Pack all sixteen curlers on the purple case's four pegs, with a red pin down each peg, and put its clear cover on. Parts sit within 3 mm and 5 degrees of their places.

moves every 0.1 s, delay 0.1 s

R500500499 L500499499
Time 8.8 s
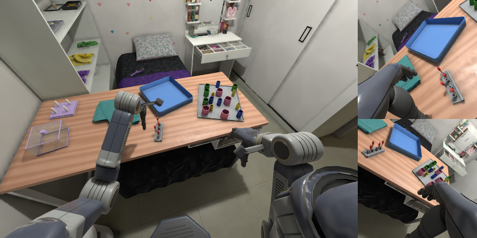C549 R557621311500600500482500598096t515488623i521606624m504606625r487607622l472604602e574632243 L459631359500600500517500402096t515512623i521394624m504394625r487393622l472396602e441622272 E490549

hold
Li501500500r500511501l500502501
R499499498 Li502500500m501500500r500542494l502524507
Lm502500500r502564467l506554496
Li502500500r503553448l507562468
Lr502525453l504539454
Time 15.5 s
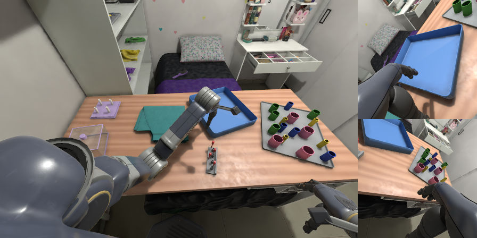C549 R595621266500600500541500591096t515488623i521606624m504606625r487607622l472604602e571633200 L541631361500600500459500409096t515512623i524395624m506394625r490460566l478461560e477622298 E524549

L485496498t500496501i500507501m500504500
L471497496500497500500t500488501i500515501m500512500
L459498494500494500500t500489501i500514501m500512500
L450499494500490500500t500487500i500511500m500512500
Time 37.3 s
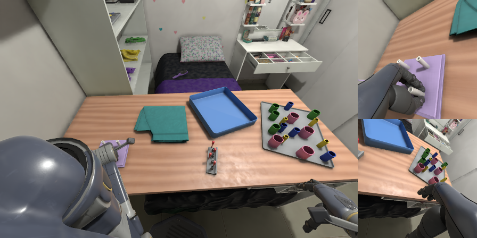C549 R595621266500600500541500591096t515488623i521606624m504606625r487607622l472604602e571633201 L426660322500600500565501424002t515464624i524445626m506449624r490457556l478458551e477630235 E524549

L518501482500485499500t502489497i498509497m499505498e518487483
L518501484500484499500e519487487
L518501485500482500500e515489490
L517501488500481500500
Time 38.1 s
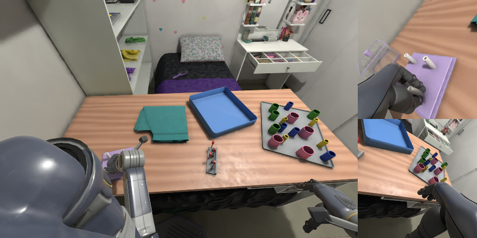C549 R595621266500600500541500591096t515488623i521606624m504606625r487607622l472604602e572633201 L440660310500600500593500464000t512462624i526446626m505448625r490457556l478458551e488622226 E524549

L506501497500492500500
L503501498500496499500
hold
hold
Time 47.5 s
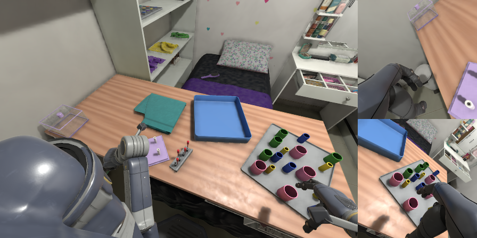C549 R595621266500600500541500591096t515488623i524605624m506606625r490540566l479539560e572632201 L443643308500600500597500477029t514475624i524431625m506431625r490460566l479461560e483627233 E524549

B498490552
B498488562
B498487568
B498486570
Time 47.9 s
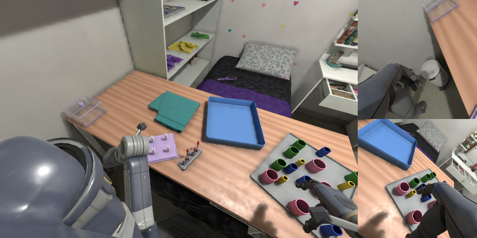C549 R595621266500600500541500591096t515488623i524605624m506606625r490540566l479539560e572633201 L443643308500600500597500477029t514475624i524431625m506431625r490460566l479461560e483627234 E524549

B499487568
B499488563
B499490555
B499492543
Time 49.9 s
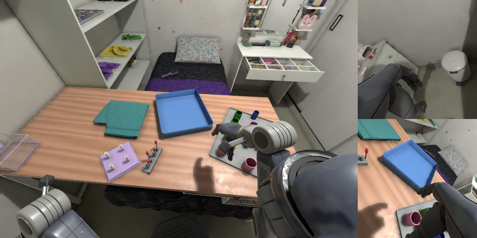C549 R541621320500600500465500594096t515488623i524605624m506606625r490540566l479539560e569633257 L403643243500600500586500552029t514475624i524431625m506431625r490460566l479461560e484627218 E480549

hold
hold
hold
hold
hold
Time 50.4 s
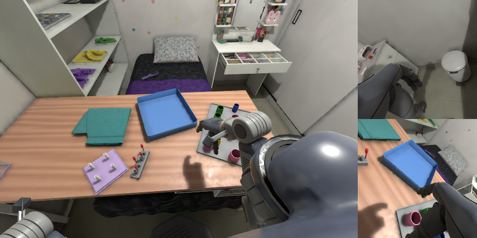C549 R531621323500600500456500590096t515488623i524605624m506606625r490540566l479539560e566633263 L401643233500600500580500560029t514475624i524431625m506431625r490460566l479461560e485627216 E474549

hold
R504503503t500507501i500490501m500492500 L500494499
R510507508t500512501i500485501m500488500e486504493 L500487499
R518514516t500512501i500486500m500488500e474507491 L499479499500502500500e479509502
R526520523t500513500i500489500m500488500e473506494 L498475500500505500500e475510506
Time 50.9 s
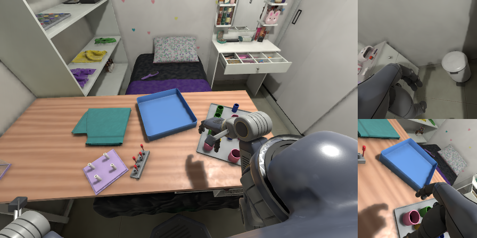C549 R534623326500600500455500590084t515496624i524593626m506597625r490540566l479539560e563633262 L401639233500600500580500560029t514475624i524431625m506431625r490460566l479461560e482629216 E474549

R531525528t500513500i500488500m500488500e481504499 L496478501500510500500e480508507
R533527530t500513500i500487500m500488500e491502504 L495483501500514500500e486505506
R533527529t500513500i500488500m500488500e500500506 L494487502500517500500e489503503
R529524525t500511500i500490500m500488500e506498506 L493489502500518500500e488503499
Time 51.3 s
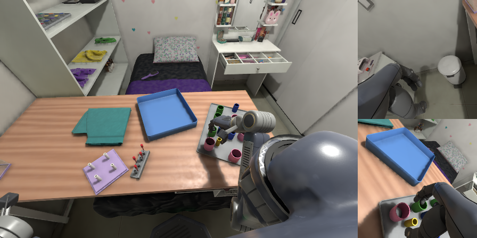C549 R548634339500600500455500590054t515511624i524579625m506583625r490540566l479539560e556635261 L400630233500600500589500546029t514475624i524431625m506431625r490460566l479461560e473632218 E474549

R520518517t500510500i500495500m500489500e505498504 L493492502500518500500e489503497
R511512509t500502500i500496500m500495500e500500502 L493494501501517500500e488503495
R504506503t500502500m500497500e498500501 L494496501501513500500e490503496
R500501500500500500500e498500501 L497498500500507500500e495501498
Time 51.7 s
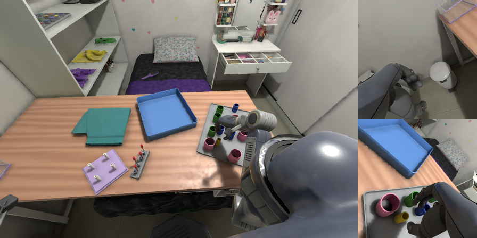C549 R555642346500600500456500590036t515521624i524571625m506572625r490540566l479539560e557635263 L396626235500600500598500521029t514475624i524431625m506431625r490460566l479461560e468634217 E474549

Rt500507499i500496499m500496499r500501499l500500498
Rt500501500i500499500m500499500r500501500l500500499
Rt500501500i500501500l500499500
Rr500500501l500500501
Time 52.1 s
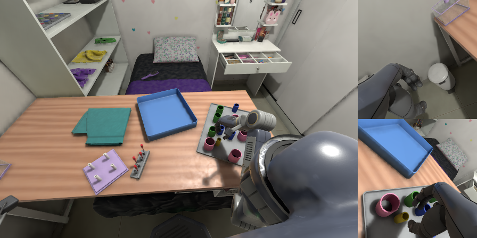C549 R555642346500600500455500590030t515524624i524568625m506569625r490540565l479539559e557635263 L396626235500600500598500517029t514475624i524431625m506431625r490460566l479461560e467634216 E474549

hold
hold
R500499498
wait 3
R500505498
R499512497
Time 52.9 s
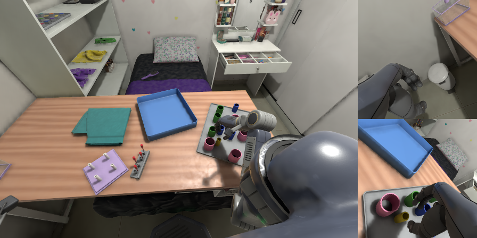C549 R555642346500600500456500590032t515523624i524570625m506570625r490540566l478539560e557635263 L396626235500600500598500518029t514475624i524431625m506431625r490460566l479461560e467634216 E474549

R499519497
R499524497
R499522497
R499515498t500504500i500496500m500496500
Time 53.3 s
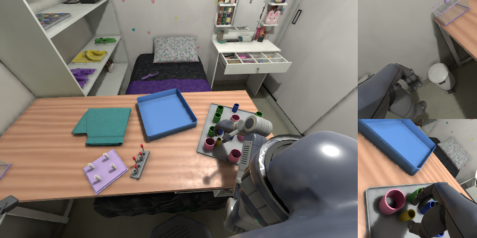C549 R555650345500600500456500590032t515523624i524570625m506570625r490540566l478539560e550636259 L396626235500600500598500518029t514475624i524431625m506431625r490460566l479461560e467634216 E474549

R501509499t500511500i500489500m500489500
Rt500504499i500498499m500498499
R500501499t500502500i500498500m500498500
Ri500499500m500499500
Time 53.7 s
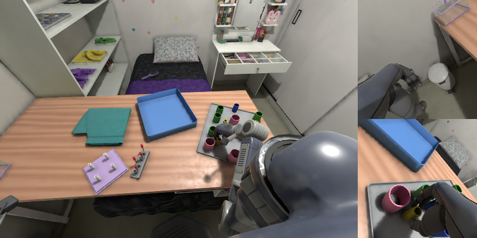C549 R555655345500600500456500590018t515530624i524564625m506563625r490540566l478539560e547636258 L396626235500600500598500518029t514475624i524431625m506431625r490460566l479461560e467634216 E474549

Rt501505500i499495500m500495500r500500499l501500499
R500499499t501510498i499493499m500494498r500500497l501500497
Rt500502500i500498500m500497500r500500501l501500500
Rt500502499i500498499r500500501
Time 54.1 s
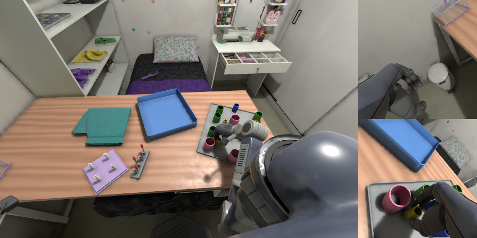C549 R555655345500600500456500590016t515531624i524563625m506561625r490540565l479539559e546636258 L396626235500600500598500518029t514475624i524431625m506431625r490460566l479461560e467634216 E474549

R500498499t501506498i499495498m500498499r500500499l500500499 L499499499
R500493499r500500497 L493499499500502500500
R500485499t501508498 L485500501500504500500
R500472499r500500497l501500497 L472501503500508500500
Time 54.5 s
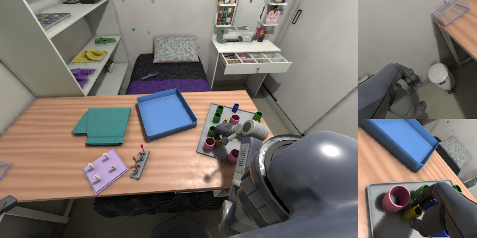C549 R554654345500600500456500590015t515531624i524563625m506560624r490540564l479539558e547636258 L395626235500600500599500516029t514475624i524431625m506431625r490460566l479461560e464635215 E474549

R499461498r500500497 L459500505500511499500e441502474
R490458496 L450498506501513499500e438496475
R480463494r500500497l500501498 L446497508501514500500e445491479
R467476492500498500500 L448499506501514501500e455489482
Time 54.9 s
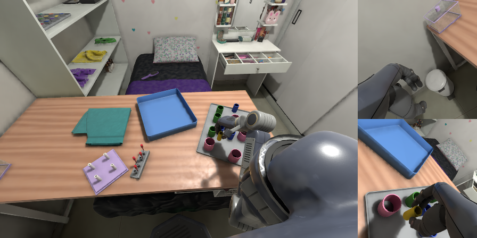C549 R553639344500600500456500590015t515531624i524563625m506560624r490540561l479539555e556635263 L379626238501600499600499501029t514475624i524431625m506431625r490460566l479461560e441635206 E474549

R456489489500495500500 L454499506501513501500
R449497487500492500500r500501498l500501498 L467499504501509500500
R448499487500489500500 L480499502501505501500
R448500487500488501500 L492500501500502501500
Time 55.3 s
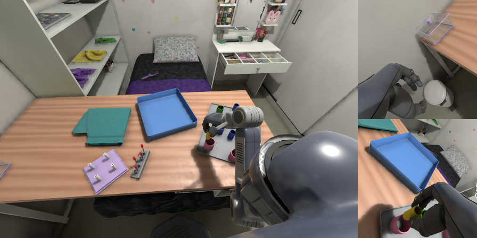C549 R535632340501600500450500586015t515531624i524563625m506560624r490540558l479540553e557635265 L359626240501600500599499483029t514475624i524431625m506431625r490460566l479461560e424630200 E474549

R449500487500488501500r500501499l500501499 L499499500500501501500
R449500487500488501500
R449499487500488500500
R449499487500488500500r499502499
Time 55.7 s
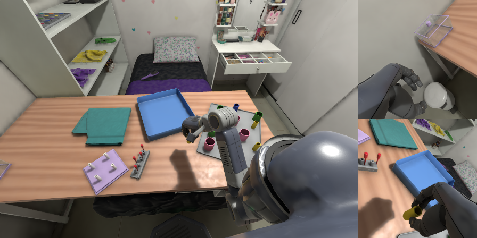C549 R512632335500600500435500576015t515531624i524563625m506560624r490541557l478542551e556635268 L357626241500600500598500481029t514475624i524431625m506431625r490460566l479461560e423629199 E474549

R448500488500487501500t500508498i499494499m500498500
R448500488500487501500t500510497m500497499
R449499487500488501500i499493498
R449499487500488501500t501510498m500496499e492487538
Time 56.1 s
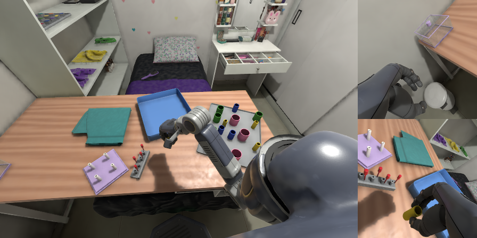C549 R489633329501600500421501562014t514532624i524563626m506560625r490543556l478542551e557632281 L357626241500600500598500481029t514475624i524431625m506431625r490460566l479461560e423630199 E474549

R448500488501488501500e486485538
R448500488501488501500t502510498e480484535
R449499488500488501500
R449499487500488501500
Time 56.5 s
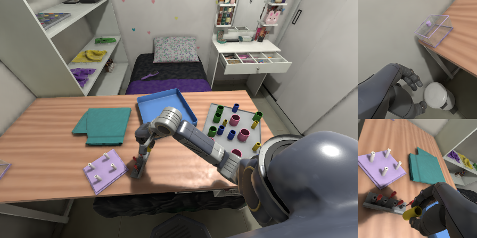C549 R466633324501600500411500546014t514532624i524562625m506559625r490543556l478542551e551625298 L357626241500600500598500481029t514475624i524431625m506431625r490460566l479461560e424630199 E474549

R449499487500488501500
R449499488500488501500
R449499489500488501500
R449499489500488501500
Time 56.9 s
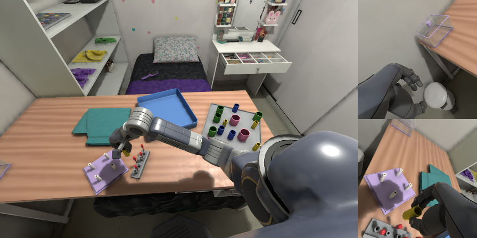C549 R443633318501600500404501529014t514532624i524562625m506559625r490543556l478542551e536618309 L357626241500600500598500481029t514475624i524431625m506431625r490460566l479461560e424630199 E474549

R449499489500488501500e461477510
R449500488500488501500e460476506
R450500489500488501500e459476501
R454503490500489501500
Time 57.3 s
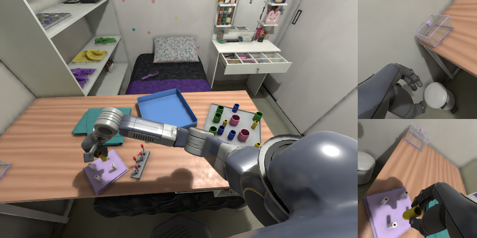C549 R420633313501600500401501511014t514532624i524562625m506559625r490543556l478542551e519607313 L357626241500600500598500481029t514475624i524431625m506431625r490460566l479461560e424630199 E474549

R462508492500491502500
R477512496500495502500
R491512499500498501500
R499507501t502508498i499494499m500498499
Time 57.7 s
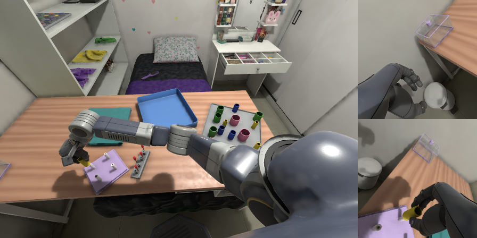C549 R403636309501600500400501498014t514532624i524562625m506559625r490543556l478542551e505601310 L357626241500600500598500481029t514475624i524431625m506431625r490460566l479461560e424630199 E474549

Rt502507498i500495499
hold
R502500500
hold
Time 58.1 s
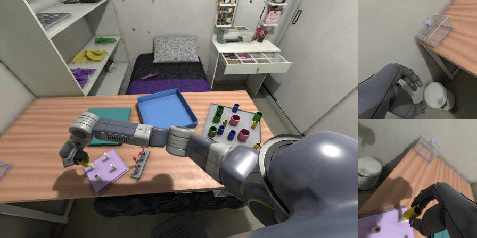C549 R402638309500600500400500498014t515532624i524563626m506559625r490543556l478542551e504601309 L357626241500600500598500481029t514475624i524431625m506431625r490460566l479461560e424630199 E474549

hold
R503499500 L502499500
R503499501
L503499500
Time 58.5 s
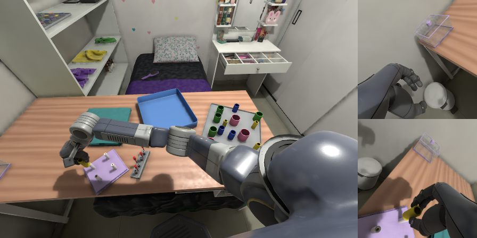C549 R403638309500600500400500498014t515532624i525563626m506559625r490543556l478542551e505601309 L357626241500600500598500481029t514475624i524431625m506431625r490460566l479461560e424630199 E474549

hold
R502499499
L501499499
R502500500
R501501502
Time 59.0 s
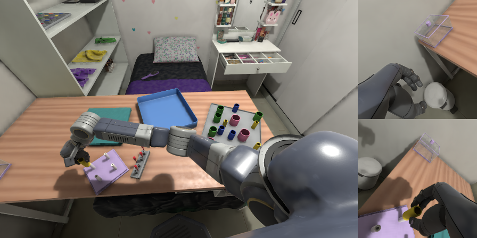C549 R403638309500600500400500498014t515532624i525563626m506559625r490543556l478542551e505601310 L358626241500600500598500481029t514475624i524431625m506431625r490460566l479461560e424630199 E474549

R501502503
R501501503
R502501503
R502502502
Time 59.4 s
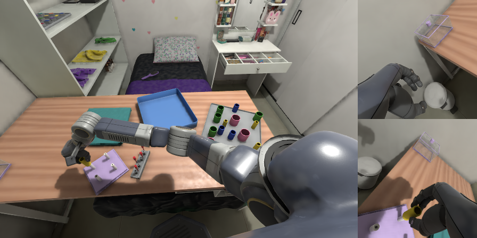C549 R403639310500600500400500498014t515532624i525563626m506559625r490543556l478542551e505601310 L358626241500600500598500481029t514475624i524431625m506431625r490460566l479461560e424630199 E474549

R501504500
R501506499
R502506499
hold
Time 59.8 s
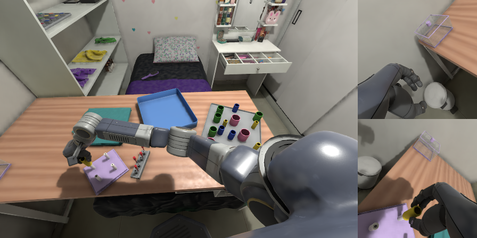C549 R403641311500600500400500498014t515532624i525563626m506559625r490543556l478542551e505602309 L358626241500600500598500481029t514475624i524431625m506431625r490460566l479461560e424630199 E474549

hold
hold
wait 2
R500498499
hold
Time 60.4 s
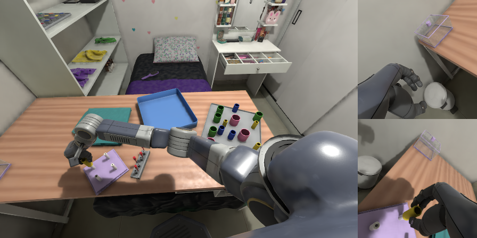C549 R403642311500600500400500498014t515532624i525563626m506559625r490543556l478542551e506602309 L358626241500600500598500481029t514475624i524431625m506431625r490460566l479461560e424630199 E474549

hold
hold
R502504500
R503510500499500501500
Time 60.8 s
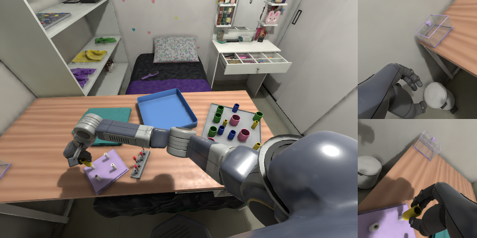C549 R403642311500600500400500498014t515532624i525563626m506559625r490543556l478542551e505602309 L358626241500600500598500481029t514475624i524431625m506431625r490460566l479461560e424630199 E474549

R503517501498500502500
R502521502498500502500
R502519501498500501500
R502512500t501505499i499495499m500499500
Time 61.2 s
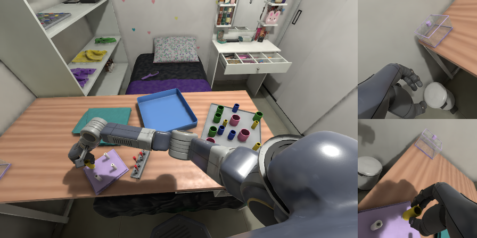C549 R403649311498600498400498498014t515532624i525563626m506559625r490543556l478542551e507605308 L358626241500600500598500481029t514475624i524431625m506431625r490460566l479461560e424630199 E474549

R502506500t500502500i500498500
R501502500t500499500i500501500m500501500
Rt500498500i500503500m500502500
Rt500497500i500504500m500504500
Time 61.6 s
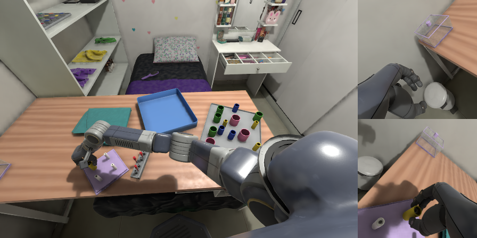C549 R403652312498600497400498498016t515530625i525563626m506560625r490543556l478542551e507606307 L358626241500600500598500481029t514475624i524431625m506431625r490460566l479461560e424630199 E474549

R501500499t500496500i500505500m500505500
Rt500494500i500506500m500509500r500498503l501498502
Ri499504500r500499503l500499503
Rr500498506l501498506
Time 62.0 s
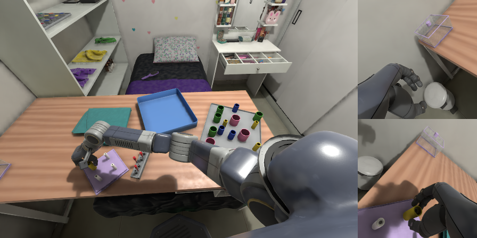C549 R403653311498600497400498498026t515526625i525568626m506565625r490543557l478542551e507606306 L358626241500600500598500481029t514475624i524431625m506431625r490460566l479461560e424630199 E474549

R502499500r500500504l500499504
R502494500
R502488500r500500502l500500502
R504479500r500500502e502493508
